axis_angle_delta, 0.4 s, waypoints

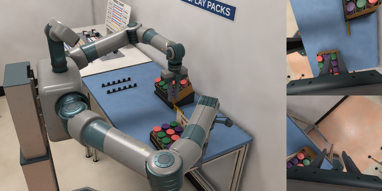R 538 -404 175, 0 0 -100, -63 -77 0, 66. L 586 -8 221, 0 0 -100, 100 10 0, 24. Base. Camera 24 -1156 1025, 28 80 -53, 94 -33 0

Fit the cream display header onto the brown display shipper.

done
